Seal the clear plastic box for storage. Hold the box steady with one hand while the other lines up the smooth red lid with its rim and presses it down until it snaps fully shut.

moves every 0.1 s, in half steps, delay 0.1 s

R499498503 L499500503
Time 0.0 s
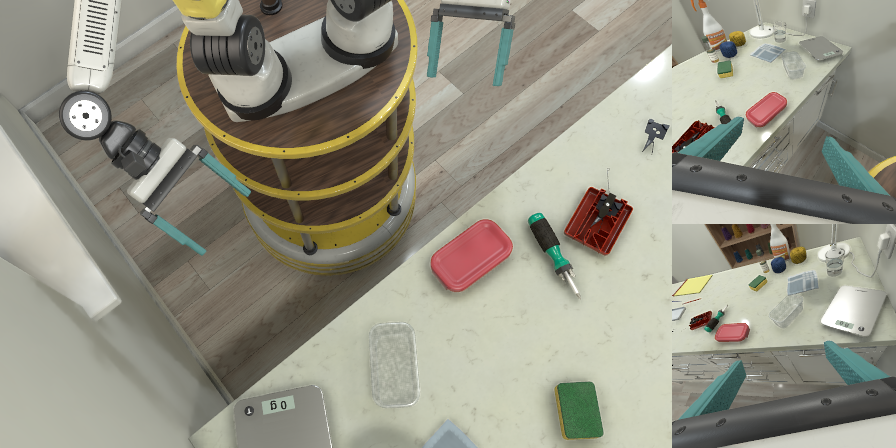C567 R432747358565565460440511421110e407671464 L535752424485564425409521536110e486675530

R509504495500504500500 L502504495502502499500
R522514481498510501500 L504512482504506498500
R540526465499516503500 L505524463508510498500
R558536452499522503500 L508534448512514498500
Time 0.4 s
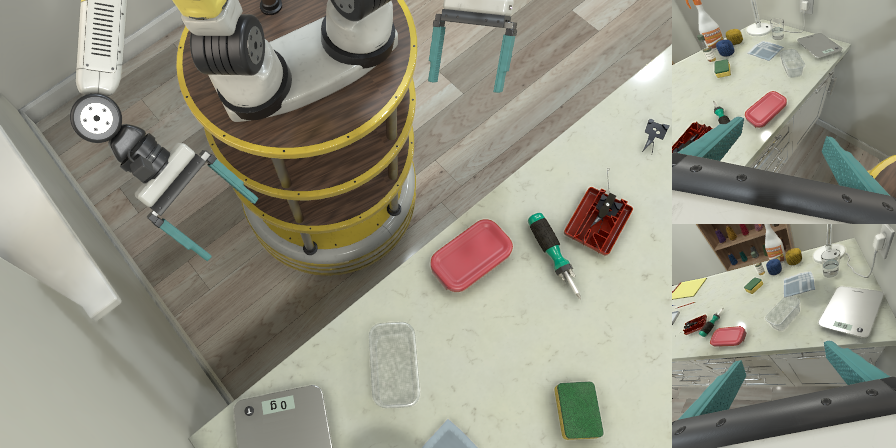C567 R435749354562565457436510424110e407671464 L536754421483566427410521539110e488674528

R573538447497528504500 L511538437514518497500
R579538448497530504500 L512538430516518496500
R581536452497530504500 L513536427518520495500
R584536457497530504500 L513536427518520495500
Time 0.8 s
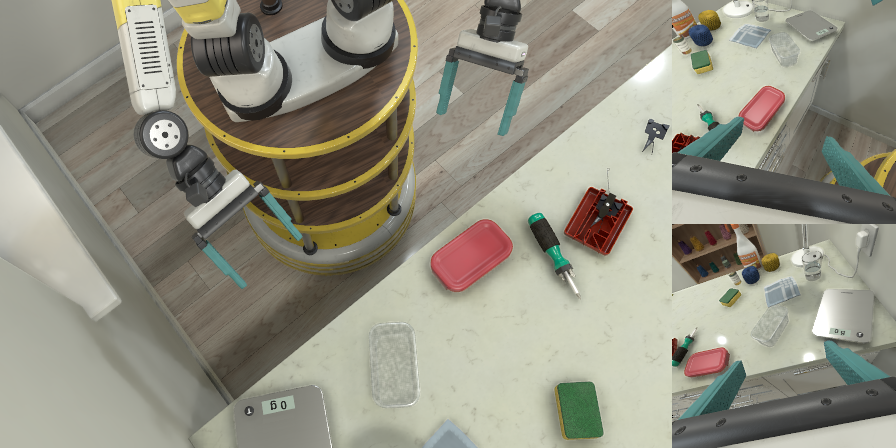C567 R454759341549567444420508441110e408671455 L539763403474576440419516556110e507671505

R566526471499524503500 L509530445512514498500
R535512488498514501500 L503516471506508499500
R514502497498506501500 L501504490
R512502498500504500500 L502502495502502499500
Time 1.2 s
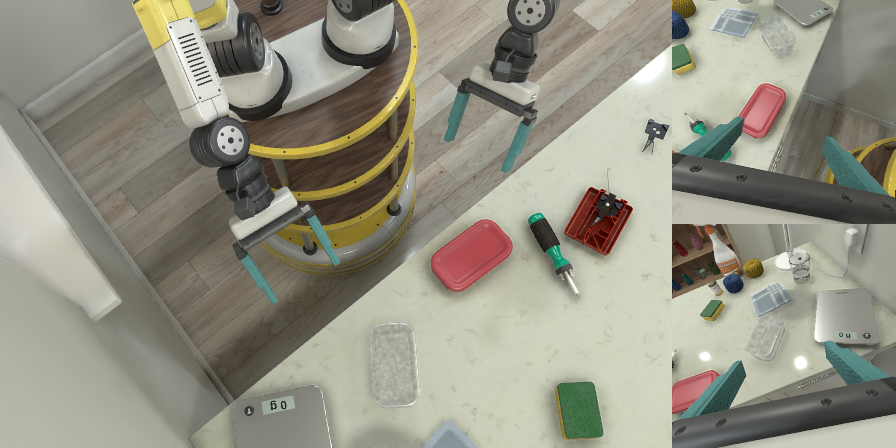C567 R464763336540567438413506451110e410672449 L540768395471580448423513563110e514673494

R512506496500504500500 L502504492502502499500
R510508497500504500500 L501506490502502499500
R511506499498504501500 L500506491502502499500
R512504498498504501500 L501506493502502499500
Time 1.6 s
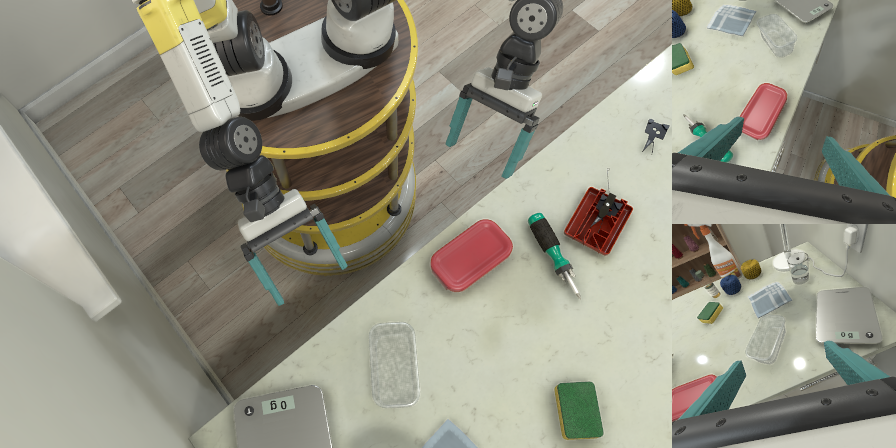C567 R466765335538567437412506453110e410672447 L540769393470581450425513564110e516673492

R512504498500506500500 L501504493502504499500
R510504497 L500504491
R512504498501504502500 L500506491503502501500
R512508498501506502500 L501506493503502501500
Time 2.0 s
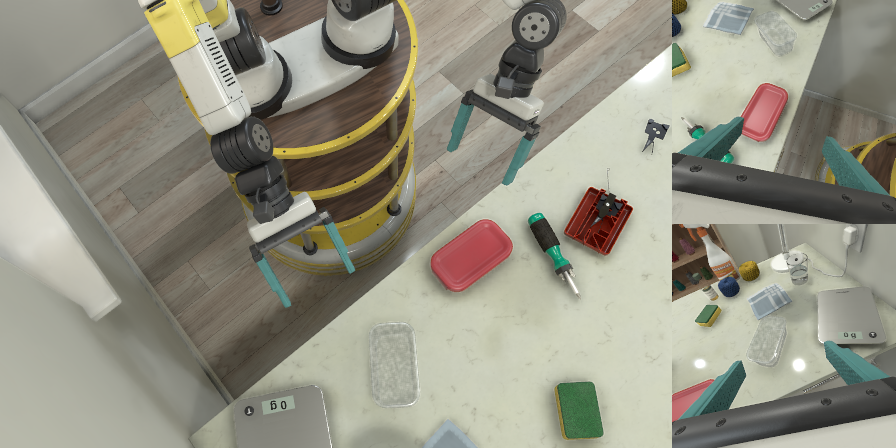C567 R469766334536567435410506456110e412672445 L541771390469582452426511566110e518674488

R515508499 L502504492502504499500
R512504498498506501500 L502506492502504499500
R516506496498508501500 L501508488504504498500
R523512497499508503500 L502512483504504498500
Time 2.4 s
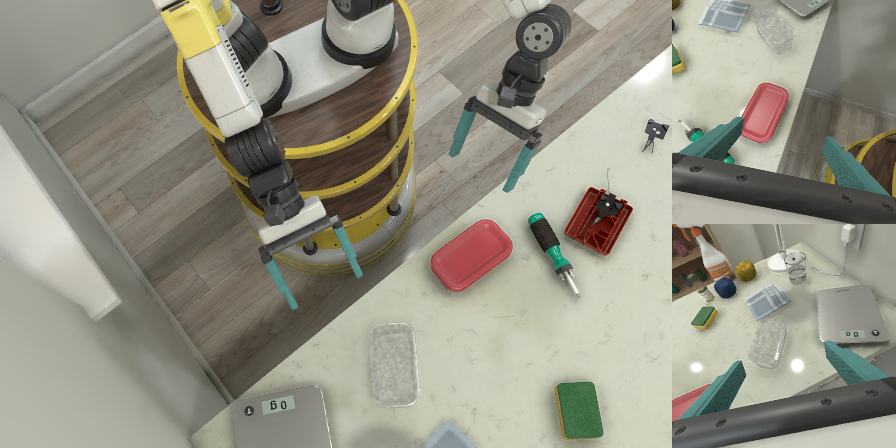C567 R473768333533567434408506460110e420672444 L541773387469583455428511569110e520675484

R527514495499510503500 L503518480504506500500
R527514495498512501500 L503518480506506499500
R528516496498510501500 L503518480505506497500
R528518496499510503500 L503516480504506498500
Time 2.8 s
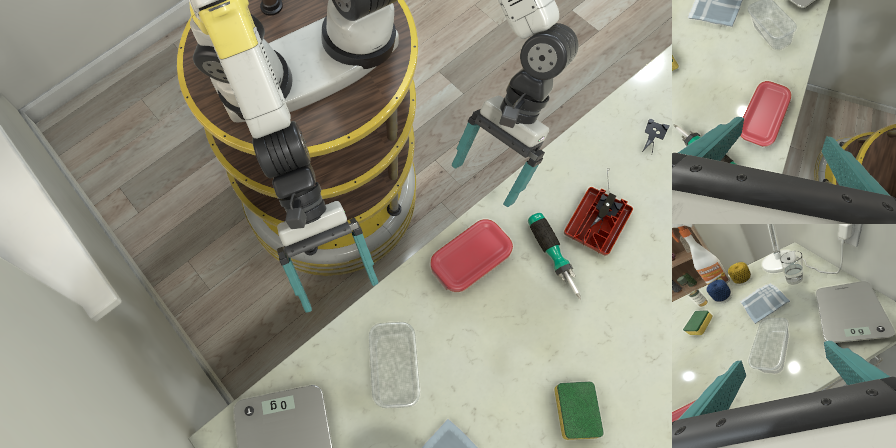C567 R479772331527567431406504467110e434673444 L542777383467586460432508573110e523678477

R540534494499516503500 L505530468506508499500
R560554493499526503500 L509550454512512498500
R565572490497528504500 L511562449512514498500
R560576493497526504500 L509562454510514497500
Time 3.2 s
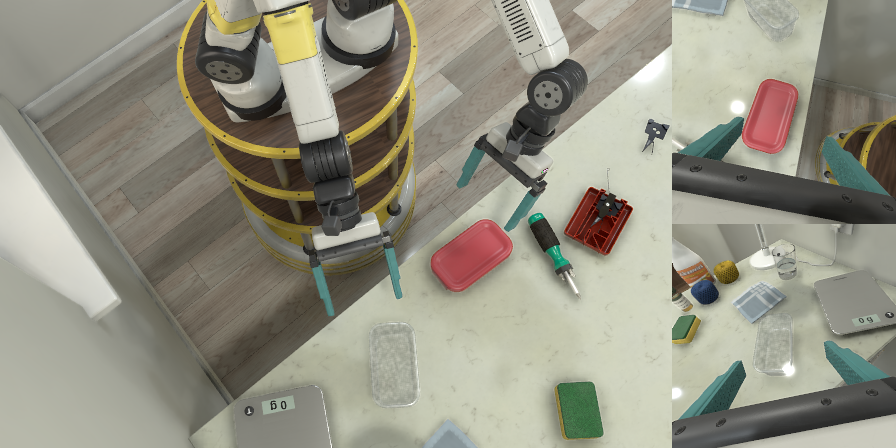C567 R491783329513567427401502483110e464682445 L544787373465589469438503579110e529686462

R542566498499522503500 L504550466507510496500
R530550500499516503500 L503536476505506497500
R515528499498510501500 L500518487504504498500
L497506495
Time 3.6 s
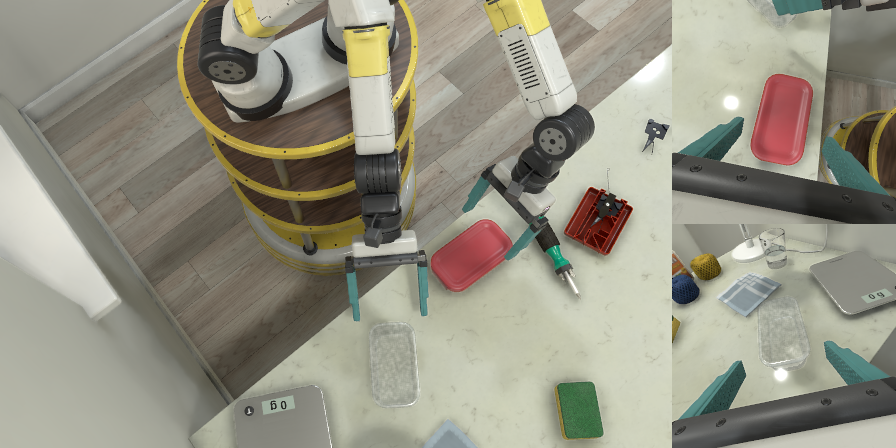C567 R499795328502567426400500496110e487697449 L546796367465591476443500582110e532692452

R496500502
hold
hold
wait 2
R494498501 L497496504
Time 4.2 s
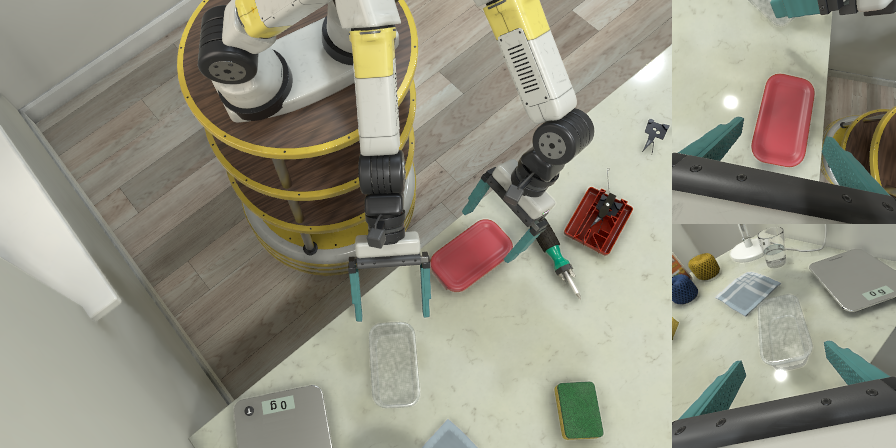C567 R499795328502567426400500497110e487697449 L546796367465591476443500582110e532692452

hold
L496496502
hold
hold
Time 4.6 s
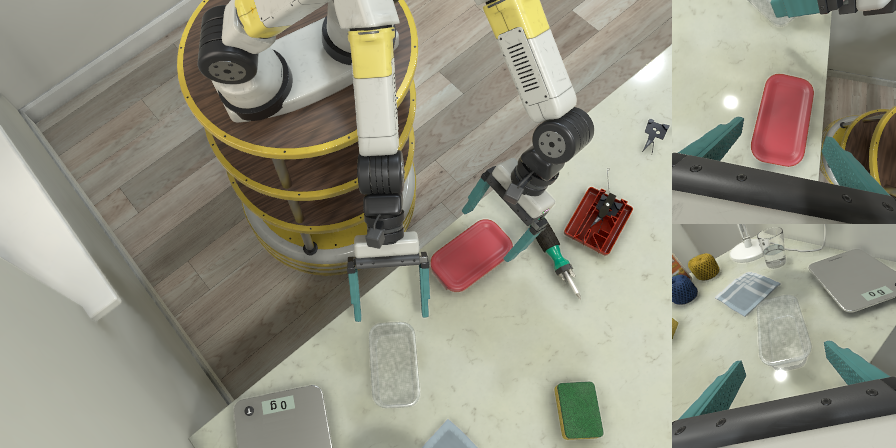C567 R498795328502567426400500497110e487697449 L545796367465591476443500582110e532692452

R497512499497500499479 L492510498
R496526497493500499500e483496459 L486524491
R494542494491500500500e466492429 L479538486500498500500
R494550489488500499500e464500413 L475548484
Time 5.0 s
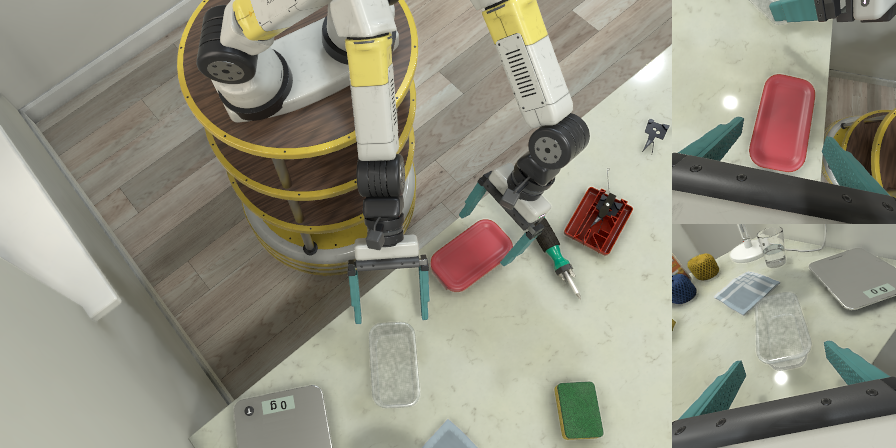C567 R498799328502564423400500497110e485696445 L544799366465591476443500582110e532693451

R498548479487500498500e474514414 L475550484
R501538472492498498500e485522426 L477544487
R500528475495498498500e491522446 L482532492
R499516482e496516463 L488520495
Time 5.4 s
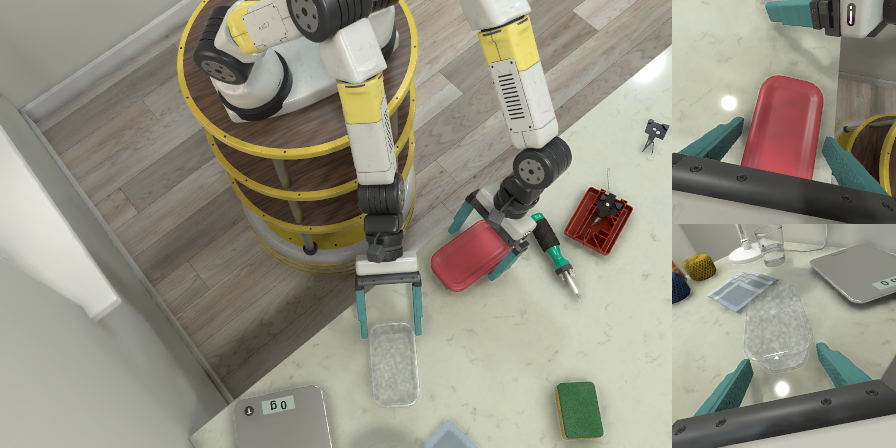C567 R498810322503558418400500497089e479699426 L539811362465591476442500582110e533698445

R498506492e498510480 L495510498500498500500
Re501506493
hold
hold
R498498501500500500479 L498498501500500500460
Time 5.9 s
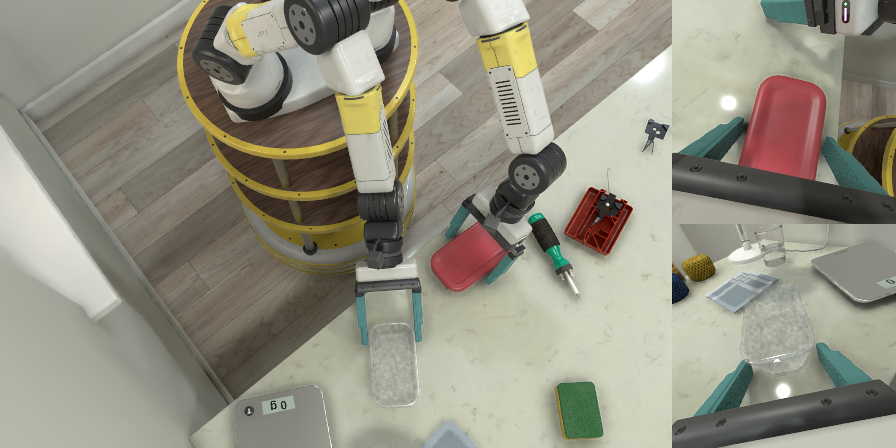C567 R498811321503558418400500496089e478699424 L538812362465591475442500581110e533698444

L498498501500500500460
L498498501500500500460
hold
L498498501500500500460
L498498501500500500490
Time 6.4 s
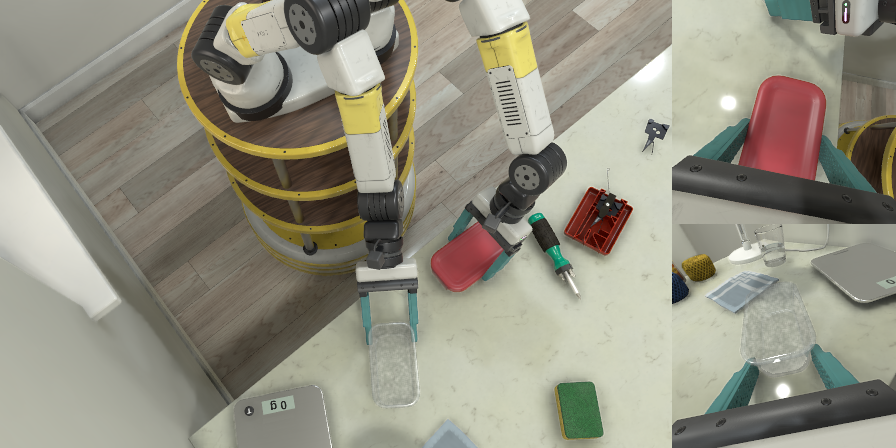C567 R498811320503558418400500496072e478699424 L538812361465591476442500581091e533699444

R498500501500500500495 L498496501499500498490
R496500502500494500500 L492488493499502498490
R493500504500486500500e460490465 L484476483499504498500
R490500503500478500500e431484449 L478466476498504496500
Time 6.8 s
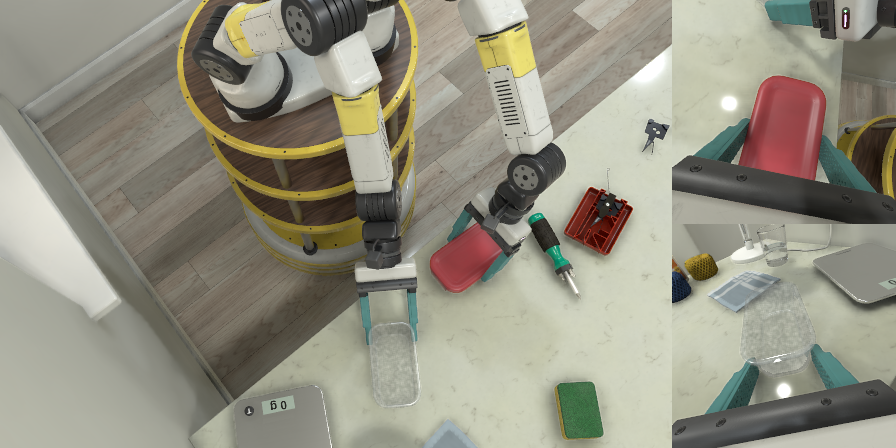C567 R498811321506557418400500493072e477699423 L537811360466591476443500582091e532698444

R488500502500470500500e416484441 L473458471498504496500
R486500503501466502500e409488440 L472456470498504496500
R488500504501464502500e406492444 L473458467498504496500
R488500504500464500500e406498448 L473460467498504496500
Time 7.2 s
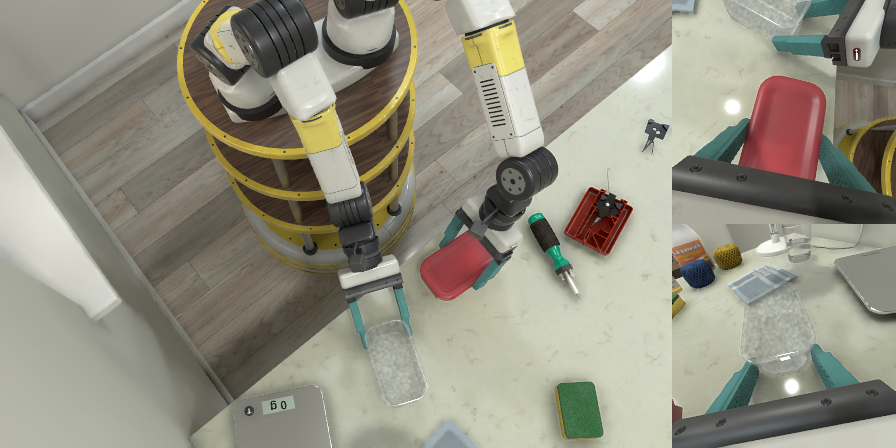C567 R495811321527557422405500467072e454694409 L531801352468591475446503584091e526696442

R490500503502464499500e405504451 L474466469498504496500
R489500501502464499500e403508455 L473470471498504496500
R489500501500464500500e402514457 L475474470498504496500
R491500500500464500500e400522458 L475478470496504497500
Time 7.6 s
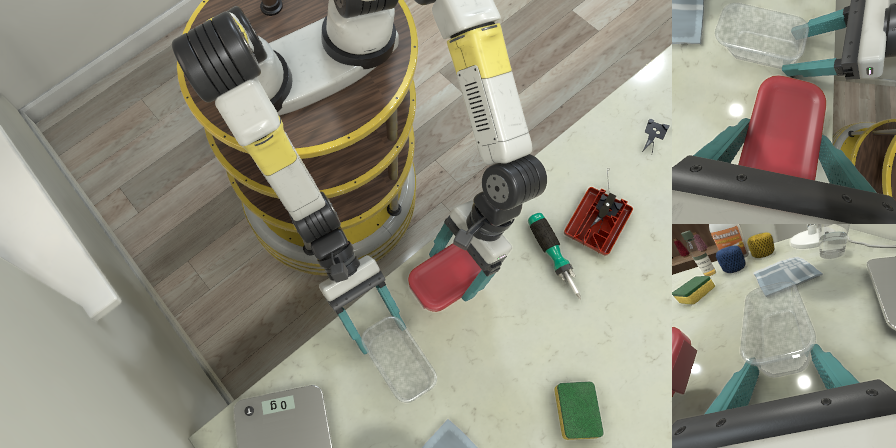C567 R494811321544558431416500446072e438695402 L526795346469592475448505585091e523696441

R492500498500464500500e397528460 L475484470496504497500
R492500498500464500500e392538460 L475488470498504496500
R492502498500464500500e381554460 L475490470
R495502498500464500500e364576458 L476492472498502496500
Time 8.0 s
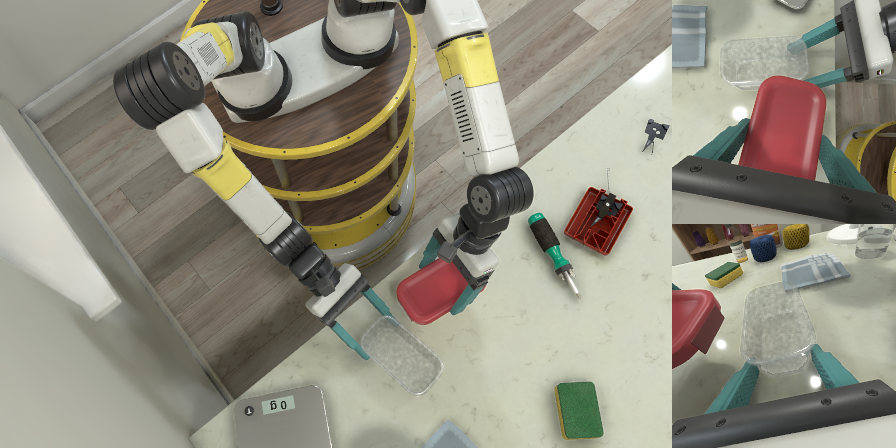C567 R493811321563558448436500423072e409702393 L520791338471592475451508587091e519698436

R495504498500464500500e347608457 L479494473496504497500
R494504494500466500500 L477498474497504499500
R493502490500470500500e350686467 L480498475499502498500
R488500486497470499500e389694476 L480500476498502496500
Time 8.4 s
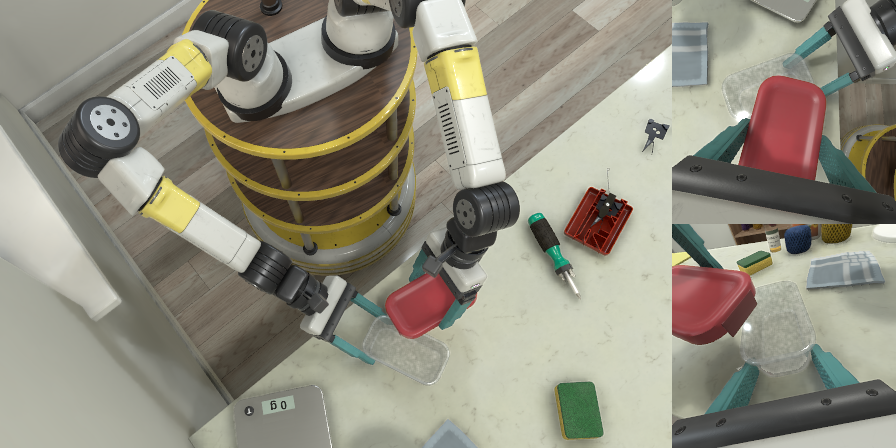C567 R493811320573558464456501410072e384721387 L515791332472592475453510588091e517700433

R491498487497466499500e438676481 L480500476
R498498492499464498500 L482498476499504498500
R503498494501466497500 L481500478499504498500
R504498495501466497500 L482500480497502499500
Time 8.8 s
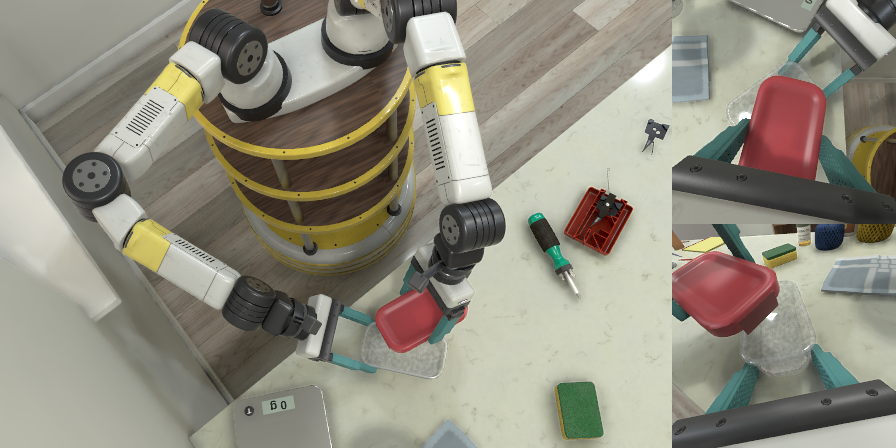C567 R491811317580558487484500401072e369762382 L510791326473593475456511589091e513705427

R504498495499466498500 L484500483497502499500
R506498494499466498500e555550471 L485498485499502498500
R508498493500466500500e567538468 L486498487499502498500
R510500493500466500500 L489498488499502498500
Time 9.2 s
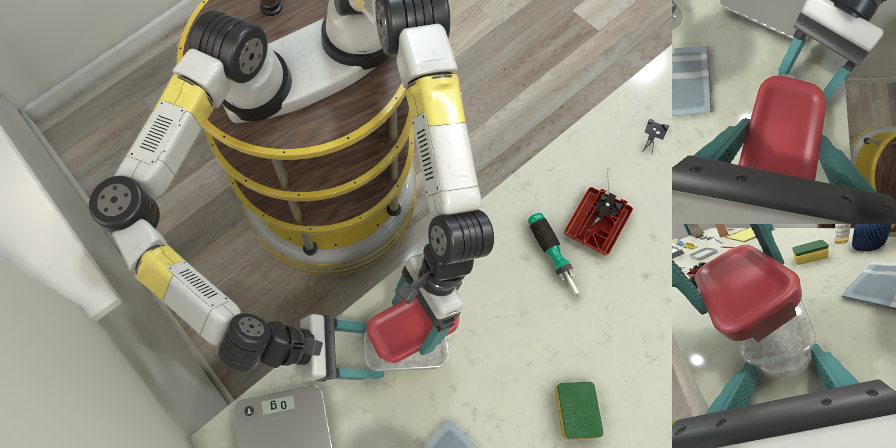C567 R492811315582557507508501400072e376771378 L507791322474593474457513589091e511707425

R511500494498466501500 L493498490
R512500496498466501500 L493498492
R512500496498468501500 L494500494499502498500
R510500497498476501500 L495498496
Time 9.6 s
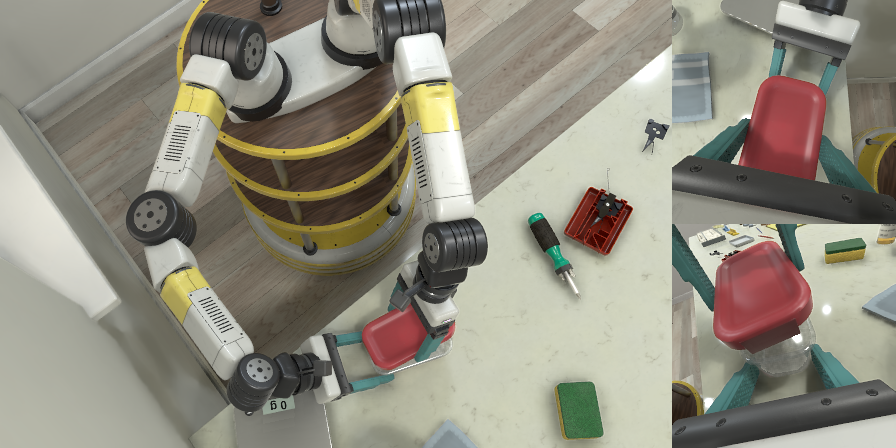C567 R494811314577557528534500406072e394774371 L505791319474593474458513590091e510709423

R506500499498484501500 L496498500
R503500501498492501500
L499498503
hold
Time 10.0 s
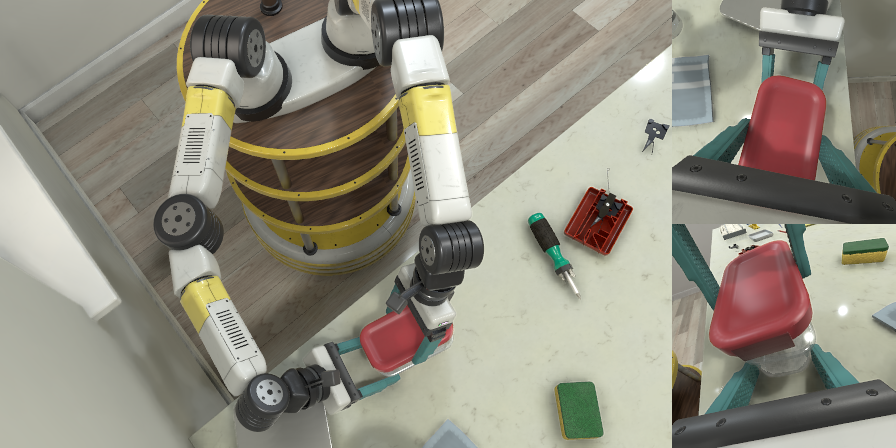C567 R495811313574557536544500410072e407773368 L504791318475593474458514590091e509710422

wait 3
R502500504 L502498504
L505498504
hold
hold
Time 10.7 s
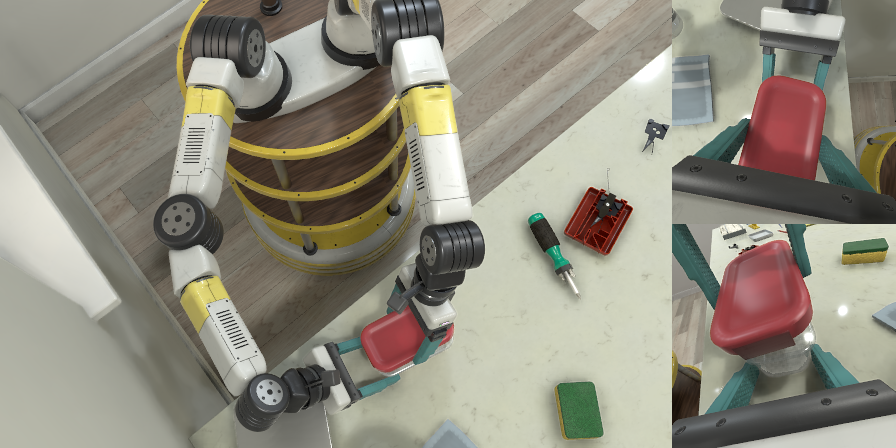C567 R495811313574557536544500410072e407773368 L505792318475593474458514590091e509710422

hold
L498518501
L496536500498498501500
R502500504500500500500 L500534500
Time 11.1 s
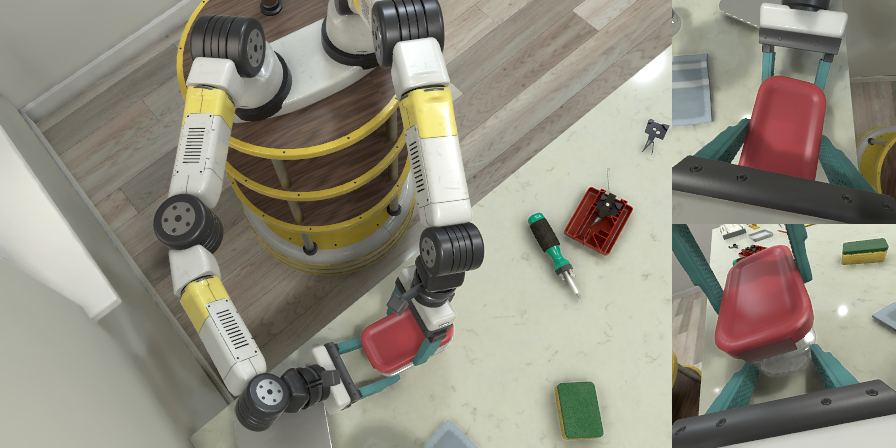C567 R495811313574557536544500410072e407773368 L504796318475593474458514590091e509711421

L506522499
L511512499
L514504497501500502500
L512504498505500509500
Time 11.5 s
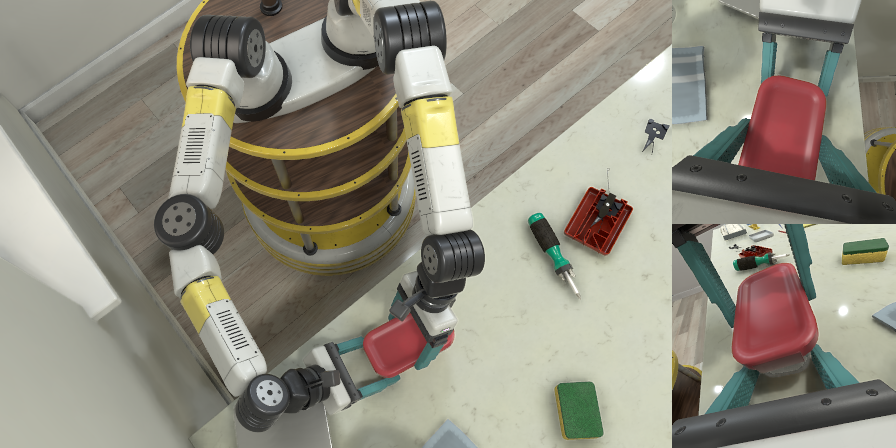C567 R495811313574557536544501410072e407773368 L506799317474593474458513590091e510714420

L510510501509498516500
L508514502509496516500
L506518503508498514500
L504520503505498509500
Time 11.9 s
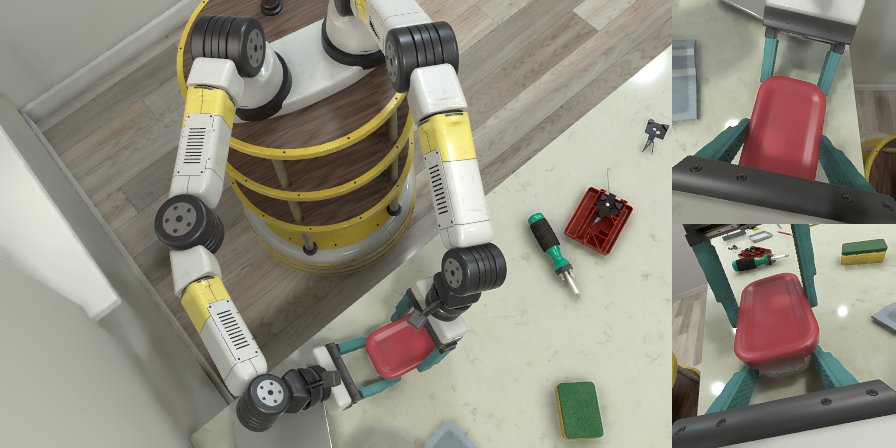C567 R495811313574557536544500410072e407773368 L506802317462590481457501590091e516723416

L500524504
L500532504
L500540504
hold
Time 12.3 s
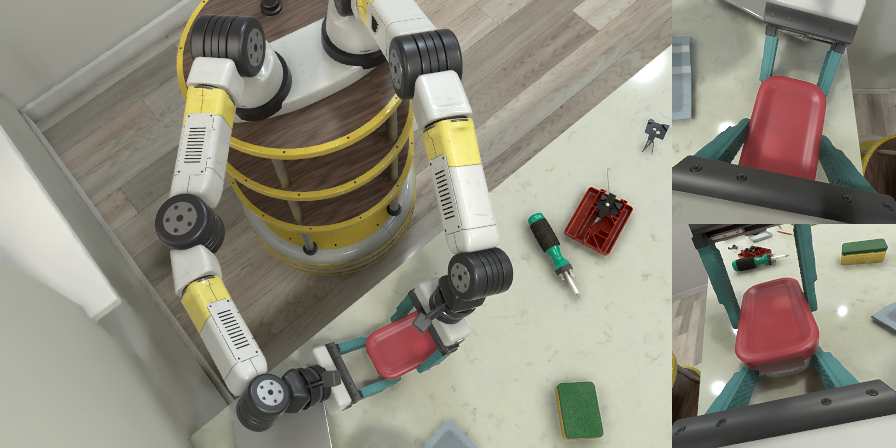C567 R495811313574557536544500410072e408773368 L506803317461590481457500590091e516724415

L500542504
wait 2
L500526504
L500510504
L500502504
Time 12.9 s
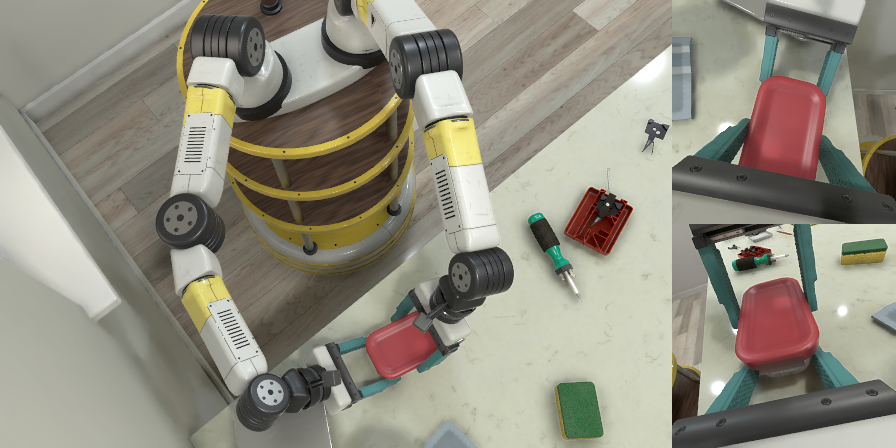C567 R495811313574557536544500410072e408773368 L506803317460590481457500590091e516724415

L500496504
L500494504
hold
hold
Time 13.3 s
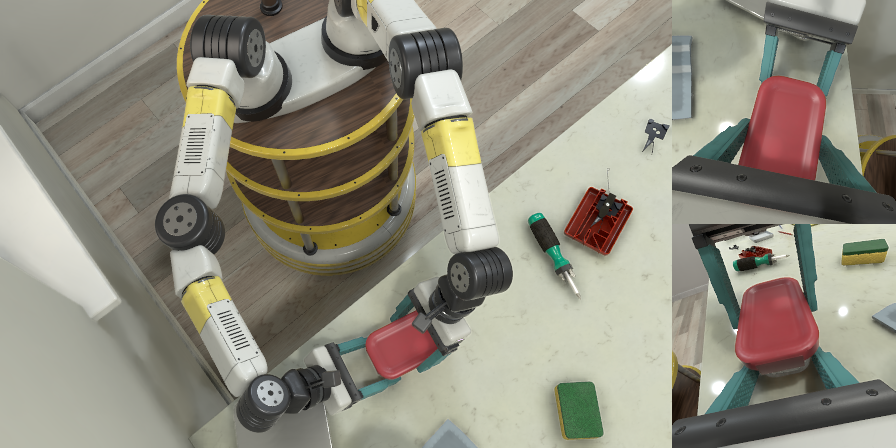C567 R495811313574557537544500410072e408773368 L506803317461590481456500590091e516723416

hold
R499500503498500501538 L502496504500500500519
L502498504
L502500504
R497498504 L503498505
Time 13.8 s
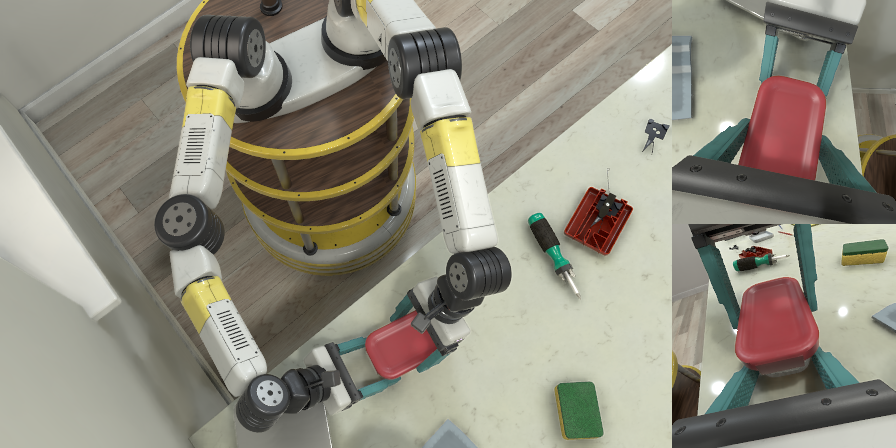C567 R495811313574557536544500410085e407773368 L506802317461590481456500590091e516723416

R494486501497500504500 L506486506
R487474498497500506500 L509468509
R477460492496500509500 L517448514
R471450488494500510500 L522434515
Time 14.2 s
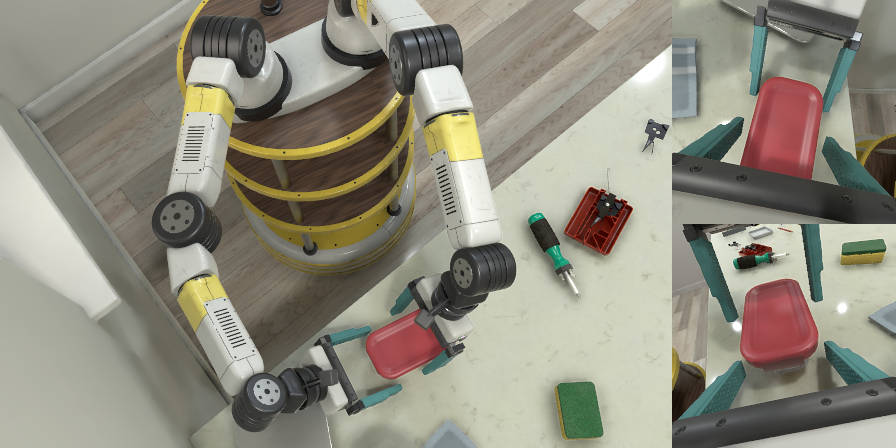C567 R492806311571561535544500410110e407768368 L508796318461590482456500590110e516721417

R468446488494500510500 L525428516
R469450489494500510500 L525434516
R477460492496500509500e524476498 L520448512
R485472497497500506500 L512466509
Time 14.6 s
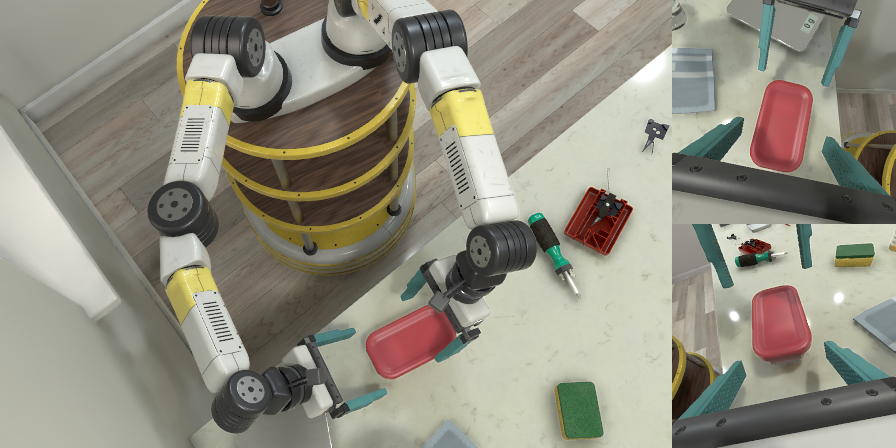C567 R485796308567567532544500410110e409759368 L513782321461590481456500590110e518717420

R494488501 L507484508
L503494505
R500498504
hold
hold
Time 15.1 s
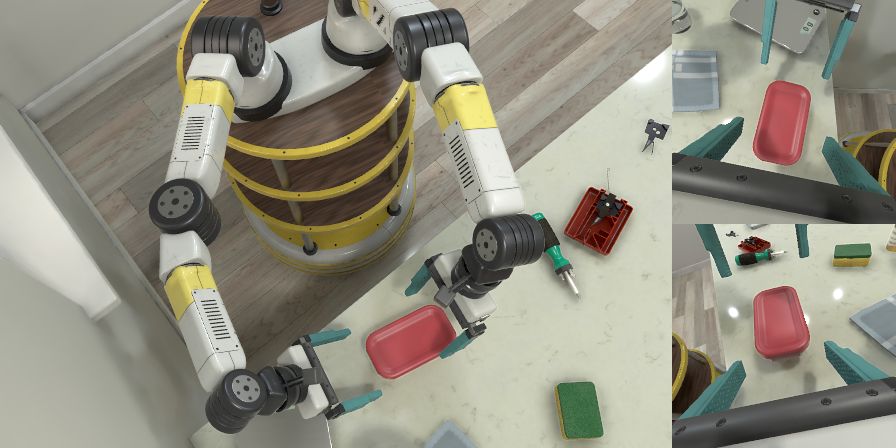C567 R484794307566568532544500410110e410758368 L514780321461590482456500590110e518717420

hold
R503498505
R504498507
hold
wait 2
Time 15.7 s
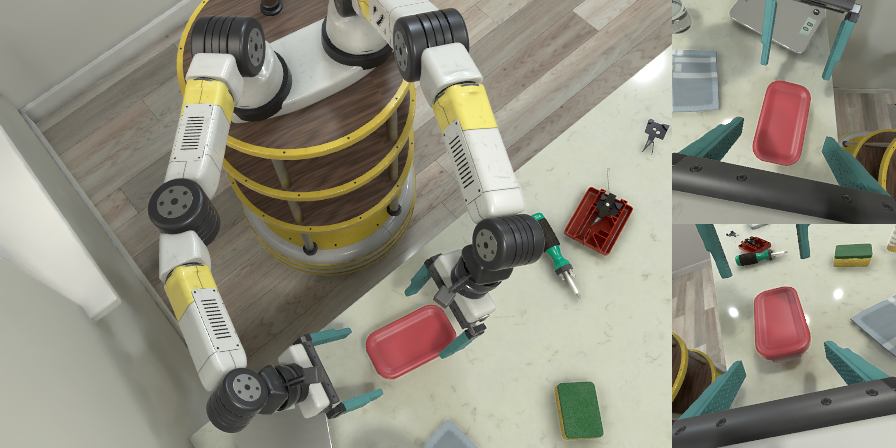C567 R485794308566568532544500410110e409758368 L514780321461590482456500590110e518717420

hold
hold
hold
hold
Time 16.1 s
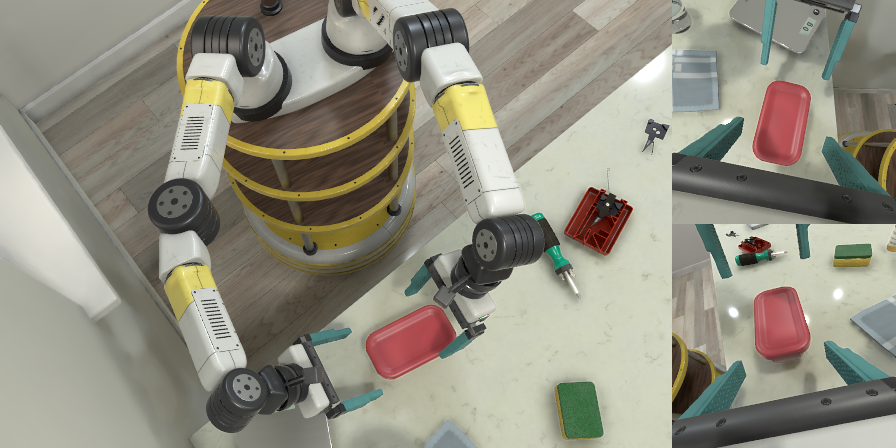C567 R485794308566568532544500410110e409758368 L514780321461590482456500590110e518717420

hold
hold
hold
hold
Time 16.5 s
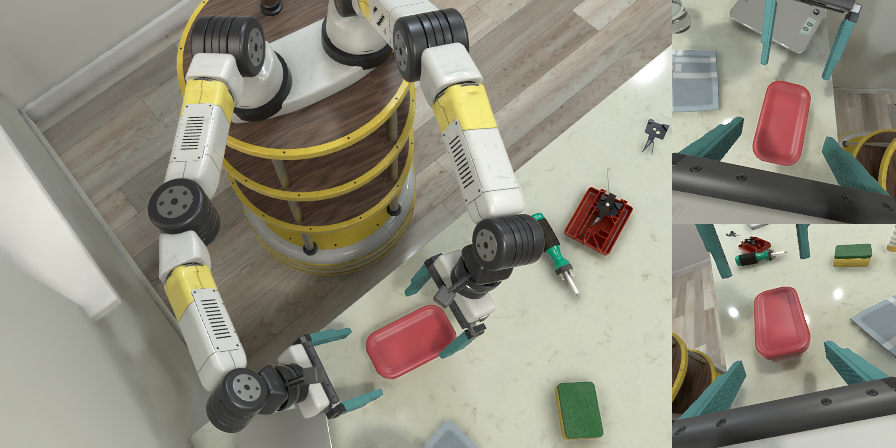C567 R485794308566568532544500410110e409758368 L514780321461590482456500590110e518717420

done
